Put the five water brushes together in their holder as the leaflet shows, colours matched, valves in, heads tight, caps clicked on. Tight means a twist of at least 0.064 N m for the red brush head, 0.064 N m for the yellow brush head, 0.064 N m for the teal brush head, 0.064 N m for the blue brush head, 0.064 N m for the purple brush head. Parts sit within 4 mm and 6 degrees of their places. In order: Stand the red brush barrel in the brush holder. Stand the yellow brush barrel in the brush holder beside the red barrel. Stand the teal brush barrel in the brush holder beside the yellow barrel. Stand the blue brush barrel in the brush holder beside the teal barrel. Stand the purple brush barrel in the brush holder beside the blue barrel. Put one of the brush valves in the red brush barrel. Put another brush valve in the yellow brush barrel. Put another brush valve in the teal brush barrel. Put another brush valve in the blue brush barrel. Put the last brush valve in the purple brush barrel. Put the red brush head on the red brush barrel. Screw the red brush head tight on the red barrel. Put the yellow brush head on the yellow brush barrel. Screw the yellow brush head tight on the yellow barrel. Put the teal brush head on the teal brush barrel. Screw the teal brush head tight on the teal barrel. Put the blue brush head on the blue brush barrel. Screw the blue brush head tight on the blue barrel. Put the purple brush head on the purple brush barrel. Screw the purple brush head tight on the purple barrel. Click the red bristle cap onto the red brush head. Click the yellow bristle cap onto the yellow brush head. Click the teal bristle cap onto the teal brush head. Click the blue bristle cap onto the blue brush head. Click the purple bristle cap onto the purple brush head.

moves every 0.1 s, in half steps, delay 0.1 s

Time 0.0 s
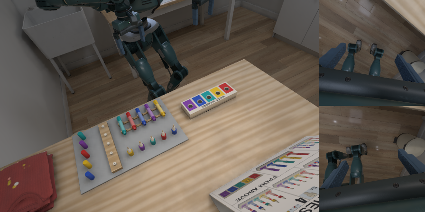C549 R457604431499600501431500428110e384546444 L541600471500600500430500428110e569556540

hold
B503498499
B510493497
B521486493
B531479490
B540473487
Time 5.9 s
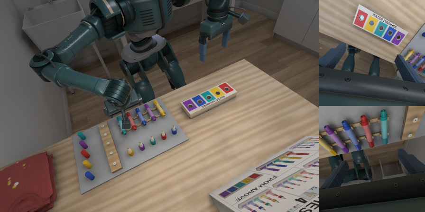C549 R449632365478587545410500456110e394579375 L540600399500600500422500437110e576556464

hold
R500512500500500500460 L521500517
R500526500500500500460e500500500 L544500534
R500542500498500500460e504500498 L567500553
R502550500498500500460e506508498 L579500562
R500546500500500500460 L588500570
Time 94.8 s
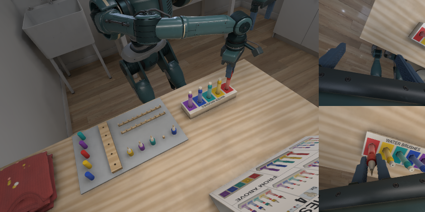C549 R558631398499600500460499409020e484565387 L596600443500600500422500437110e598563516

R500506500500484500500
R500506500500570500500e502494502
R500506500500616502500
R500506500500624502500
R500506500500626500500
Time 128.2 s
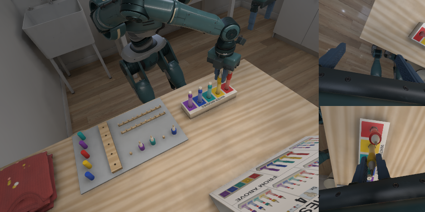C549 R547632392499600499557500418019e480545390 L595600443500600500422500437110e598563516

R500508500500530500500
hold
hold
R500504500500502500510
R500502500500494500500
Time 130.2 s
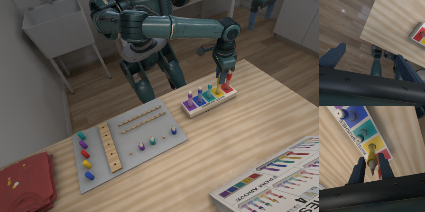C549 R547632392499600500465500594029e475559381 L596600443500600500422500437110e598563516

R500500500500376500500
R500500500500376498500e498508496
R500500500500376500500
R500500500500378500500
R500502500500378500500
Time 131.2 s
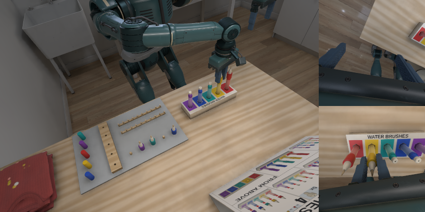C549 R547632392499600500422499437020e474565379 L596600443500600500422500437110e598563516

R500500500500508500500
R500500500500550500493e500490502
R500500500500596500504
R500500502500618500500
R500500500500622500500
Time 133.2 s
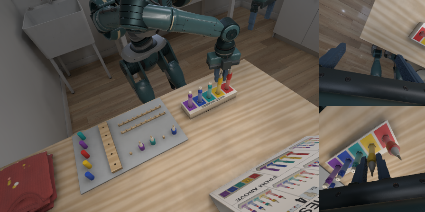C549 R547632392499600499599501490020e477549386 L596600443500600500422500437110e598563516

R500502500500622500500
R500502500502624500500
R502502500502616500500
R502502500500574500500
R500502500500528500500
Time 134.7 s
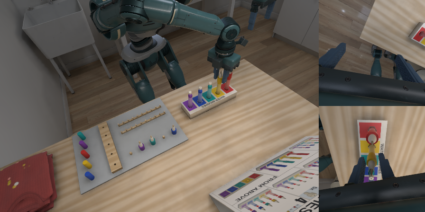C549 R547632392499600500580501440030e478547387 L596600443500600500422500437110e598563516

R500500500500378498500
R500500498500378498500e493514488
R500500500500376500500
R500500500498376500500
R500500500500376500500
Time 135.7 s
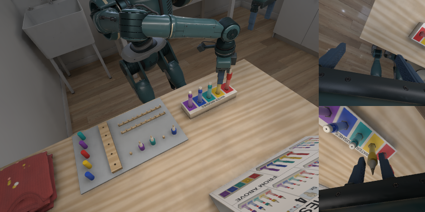C549 R547632392499600500498500600030e475558381 L596600443500600500422500437110e598563516

R500500500500378500500
R500500500500378500500
R500502500500376500500
R500500500500376498500
R500500500500376498500
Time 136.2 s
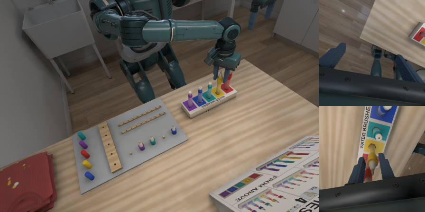C549 R547632392499600500409499542030e475562380 L596600443500600500422500437110e598563516

R500500500500376500500e498506498
R500500500498378500500
R500500500500378500500
R500500500500404500486
R500500500500450500500
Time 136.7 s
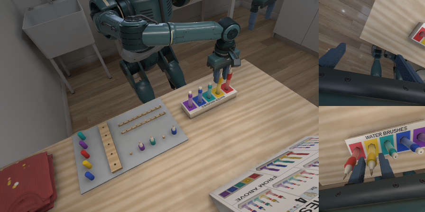C549 R547632392499600500418499442027e474564379 L596600443500600500422500437110e598563516

hold
R500500500500500500492
R500500500500528500500
R500500500500574500500
R500500500500610500504
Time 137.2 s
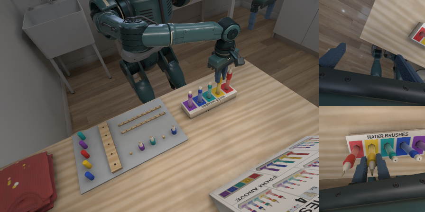C549 R547632392499600500410499457020e474564379 L596600443500600500422500437110e598563516

R500500500500622500500e502486504
R500500500500622500500
R500500500500622500500
R502500500500624500500
R502500500500624500500e502484506
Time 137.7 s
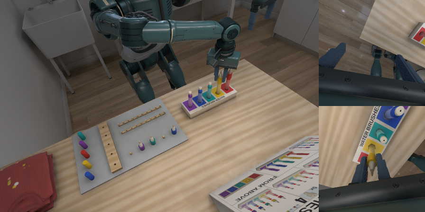C549 R547632392499600500421499562020e475561380 L596600443500600500422500437110e598563516

R502500500500624498500
R500500500500622498500
R500500500500624500500
R500500500500624500500e504480508
R502500500500624500500
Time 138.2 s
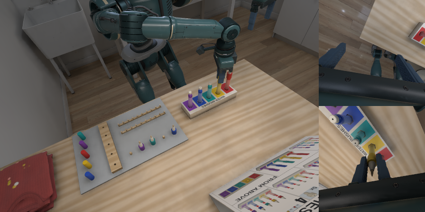C549 R547632392499600500521500598020e475557381 L596600443500600500422500437110e598563516

R500502500500624500500
R500502500500624500500
R500502500500622500500
R500502500500622500500
R502502500500624500500e509476516
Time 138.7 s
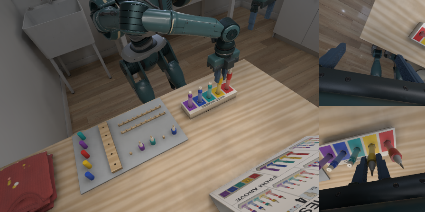C549 R547632392499600500597501524020e476552384 L596600443500600500422500437110e598563516

R502502500500624500500
R500502500500622500500
R500502500500622500500
R500502500500624500500
R500502500500598500500
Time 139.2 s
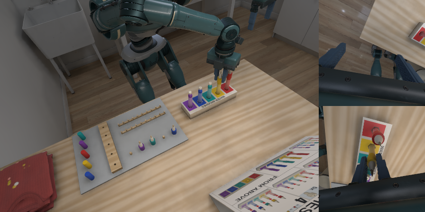C549 R547632392499600499563500423020e479546388 L596600443500600500422500437110e598563516

R500502500500548500500
hold
hold
R500500500500500500510
R500500500500492500500
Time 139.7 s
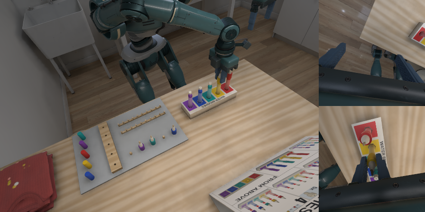C549 R547632392499600499545500411023e479545389 L596600443500600500422500437110e598563516

R500498500500450500500
R500498500500404500500
R500500498500380500500
R500500498500378500500
R500500498500378500500
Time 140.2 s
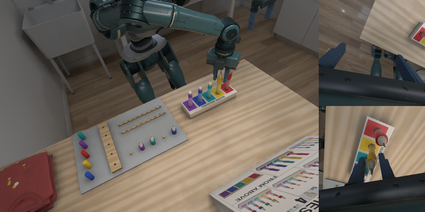C549 R547632392499600499595501469030e477550385 L596600443500600500422500437110e598563516

R500500500500376500500e495516490
R500500500500376500500
R502498500500376500500
R500500500500376500500
R500500500500378498500
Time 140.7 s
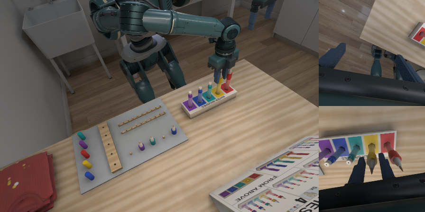C549 R547631392499600500569501573030e476555383 L596600443500600500422500437110e598563516

R500502500500378500500
R500500500500376500500
R500500500500376500500e498510496
R500500498500378500500
R500500500500376500500
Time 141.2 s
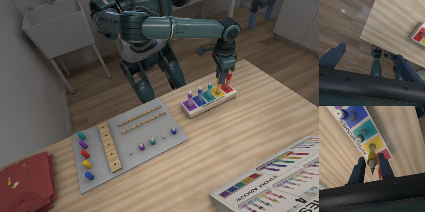C549 R547632392499600499465500594030e475559381 L596600443500600500422500437110e598563516

R500500500500376500500
R500500500500378500500
R500500500500378500500
R500500500500376500500
R500500500500376500500e498506498
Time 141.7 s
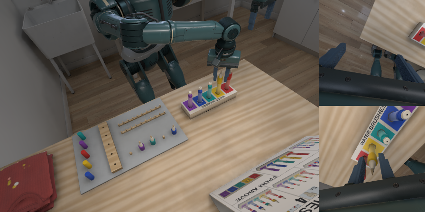C549 R547632392499600499400499509030e475563379 L596600443500600500422500437110e598563516

R500500500500378500500
R500502500500386500486
R500502500500426500500
R500500500500470500500
hold
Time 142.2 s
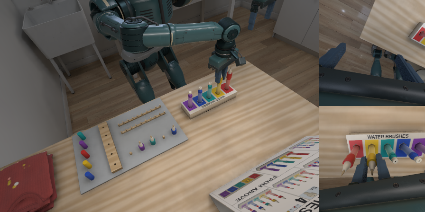C549 R547632392499600499422499437020e474565379 L596600443500600500422500437110e598563516

R500500500500508500493
R500500500500546500500
R500500500500588500500
R500500500500610500500
R500500500500614500500e502486504
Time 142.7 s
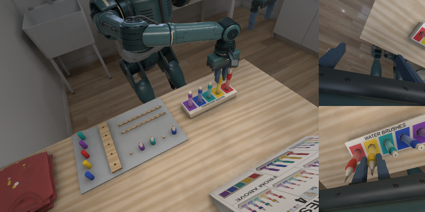C549 R547632392499600499401499484020e474564379 L596600443500600500422500437110e598563516

R500500500500614500500
R500500500500612500500
R502500500500614498500
R502500500500614498500
R502500500500614498500e504482506
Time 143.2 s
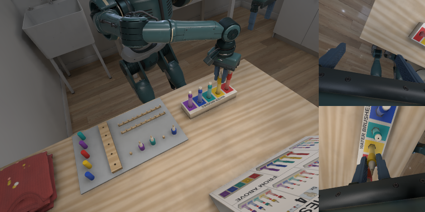C549 R547632392499600500436499577020e475561380 L596600443500600500422500437110e598563516

R502500500500612500500
R502500500500614500500
R502500500500614498500
R500500500498614498500
R500500500498614500500
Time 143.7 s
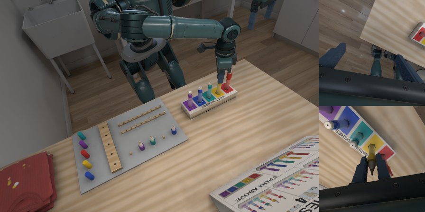C549 R547632392499600500533500594020e476557382 L596600443500600500422500437110e598563516

R502500500500614500500
R500500498500614500500e505478510
R500500498500614500500
R500500500500614500500
R500500500498614500500
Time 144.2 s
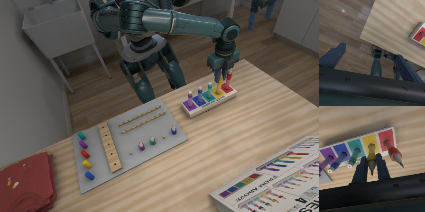C549 R547632392499600500598501520020e477552384 L596600443500600500422500437110e598563516

R500500500498612500500
R500500500500614500500
R500500500502608500504
R500500500500570500500
R500500500500528500500
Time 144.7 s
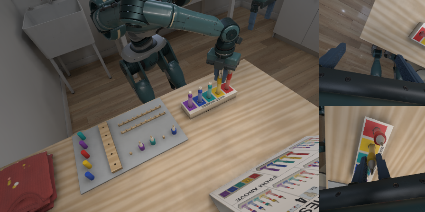C549 R547632392499600499577500436020e478548387 L596600443500600500422500437110e598563516

hold
hold
hold
hold
R500500500500476500500
R500500500500454500500
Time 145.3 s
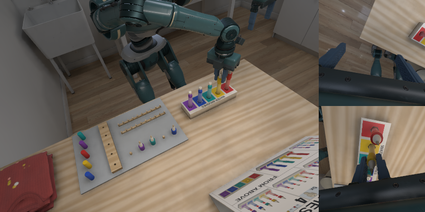C549 R547632392499600500579500439020e478548386 L596600443500600500422500437110e598563516

R500500500500464500500
R500500500500486500513
hold
hold
hold
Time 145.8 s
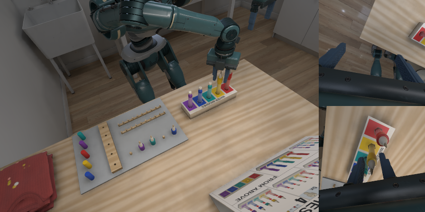C549 R547632392499600500588500453033e477549386 L596600443500600500422500437110e598563516

R500496500500498500500
R500474500500482500500
R500448500500464500500
R494420496500444500500
R483408487500432500500
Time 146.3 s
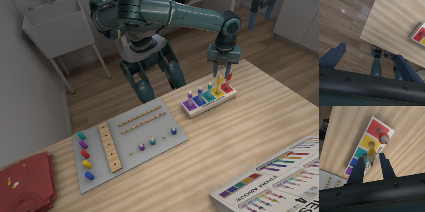C549 R547622392499600500597501476033e475546385 L596600443500600500422500437110e598563516

R458422470500426500500
R434450453500426500500
R419490442500426500500e420496460
R417518438500426500500
R415536438500424502500
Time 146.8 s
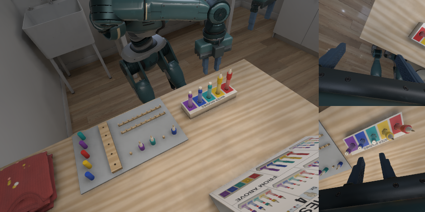C549 R530612380500600500591500541033e456543377 L596600443500600500422500437110e598563516

R415540438500426502500
R415538438500426500500
R415538438500426500500
R415538438500426502500
R415538438500426502500e425528490
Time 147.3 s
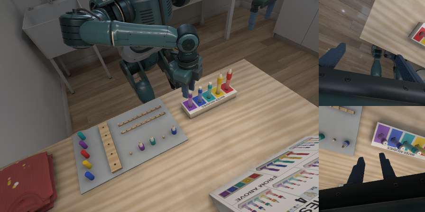C549 R508623364499600500545500589033e435552369 L596600443500600500422500437110e598563516

R415536438500424500500e424524496
R415536440500424500500
R415538440498426500500
R417540438500426500500
R419540440500424500500
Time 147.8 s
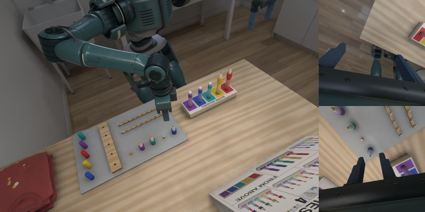C549 R485633348499600500479499598033e416560369 L596600443500600500422500437110e598563516

R425542446500428502500
R446540461498440502500
R469536478500456500500
R487522489500476500500e498502500
R496508496
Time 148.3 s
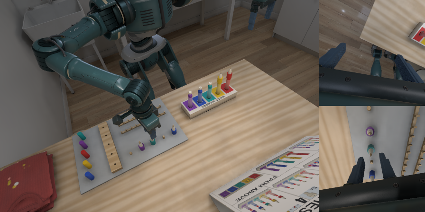C549 R473642339498600501437498578033e409565370 L596600443500600500422500437110e598563516

hold
hold
R502518500
R502538500
R500550500
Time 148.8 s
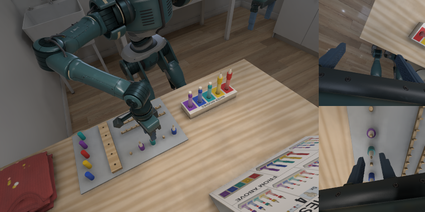C549 R473646339498600500437499577033e410566369 L596600443500600500422500437110e598563516

R500550498500500500495
R500544500
R502538500
R500522500
R500508500
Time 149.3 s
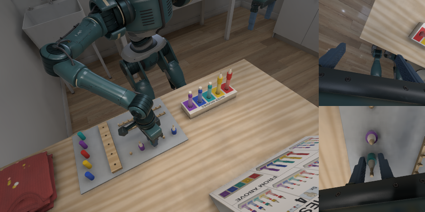C549 R473656339498600500437498577028e412570368 L596600443500600500422500437110e598563516

hold
R500500500500500500484
hold
hold
hold
hold
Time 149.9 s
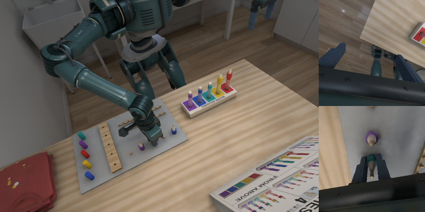C549 R473656339498600500437498577020e412570368 L596600443500600500422500437110e598563516

hold
R500476500500490500490
R502448502500480500500
R517426513500472500500
R533420526500466500500
R554428541500462500500e522464499
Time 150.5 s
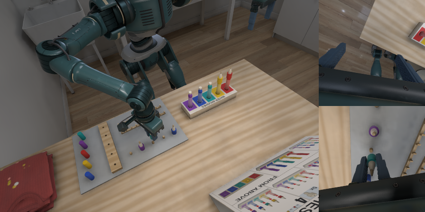C549 R476643341498600500423499564020e411566369 L596600443500600500422500437110e598563516

R569444553500462500500
R577458560502462500500
R581464562502462500500
R581466562500462500500
R581466562500462500500
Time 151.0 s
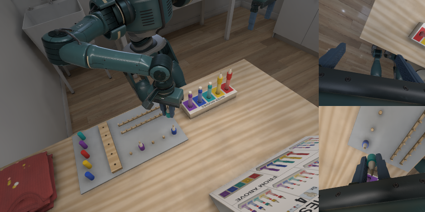C549 R496631356498600500406499534020e424559367 L596600443500600500422500437110e598563516

R581466562500462500500e570474502
R581468562500462498500
R581466562500462498500
R581466562502462500500
R581466562502462500500
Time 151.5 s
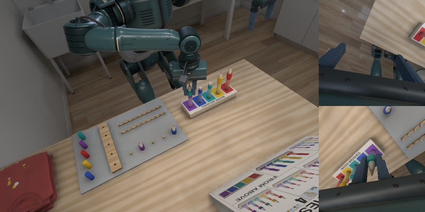C549 R518622373499600500400499499020e444554369 L596600443500600500422500437110e598563516

R581472562500462498500
R577494560500464498500
R569516553500464500500e573506524
R544534534500470500500
R519538513500478498500
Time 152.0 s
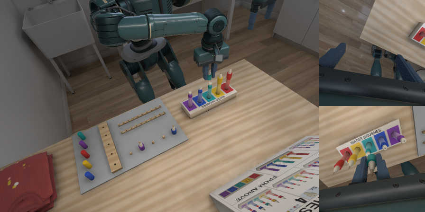C549 R536622387499600499405498467020e463555375 L596600443500600500422500437110e598563516

R504528502
hold
R500500500500500500500
hold
R498500498
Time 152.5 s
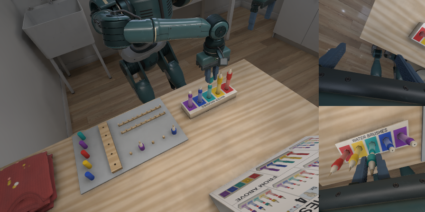C549 R536625387500600500407499463020e463557375 L596600443500600500422500437110e598563516

R498506498
R498510500498500502500
R500512500
R500512500
R500512500
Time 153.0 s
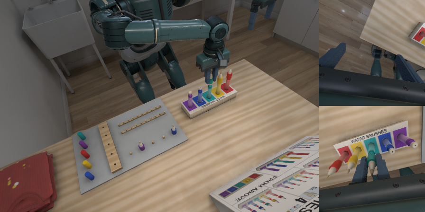C549 R536628387499600499407498463020e464558375 L596600443500600500422500437110e598563516

R500510500
R502506500
hold
hold
R500504500500456500500
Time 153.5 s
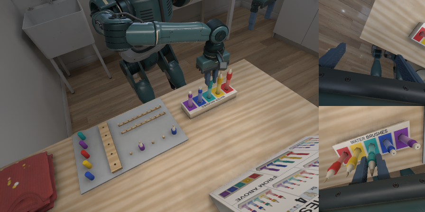C549 R536629387499600499407498463020e464559374 L596600443500600500422500437110e598563516

R498508500500410500500
R498510500500390500500
R500508500500390500500e500510498
R500510500500390502500e504510500
R500508500500404502500e504510500
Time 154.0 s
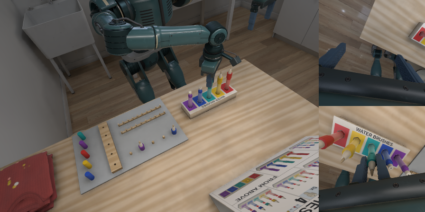C549 R536631387499600499473499404020e464562374 L596600443500600500422500437110e598563516

R498506498500484500500e502502500
R498506498500568500500
R498506498500614500500
R500506498498626500500
R500506498500626500500
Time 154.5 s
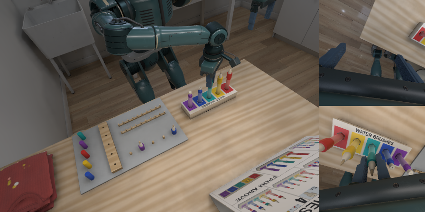C549 R536631387499600499431499428020e464561374 L596600443500600500422500437110e598563516

R500506498500626500500
R498506498500626500500e502486504
R500506498500626500500
R500506498498626500500
R500506498498628500500
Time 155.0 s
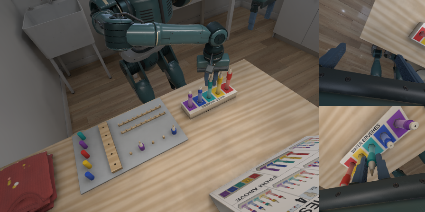C549 R536631387499600499405499530019e465558375 L596600443500600500422500437110e598563516

R500506498498628500500e502482506
R500506498498626498500
R500508498498626498500
R500508498500626500500e504482508
R500508498500628500500
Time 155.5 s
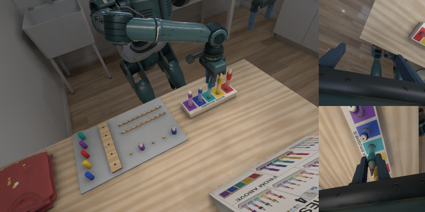C549 R536632387499600500486500599019e466554376 L595600443500600500422500437110e598563516

R500508498498626500500
R500508500498626500500
R500508498498626500500
R500508498498626500500e511476515
R500508498500626500500
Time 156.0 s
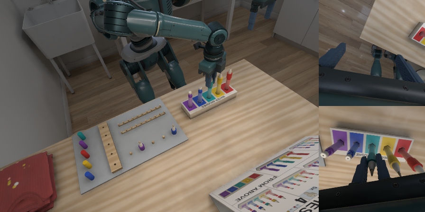C549 R536632387499600499583501556019e467549379 L595600443500600500422500437110e598563516

R500508498498628500500
R498508498498628500500
R498508498498626500500
R498508498500626500500e504490508
R500508498500626500500e506492508
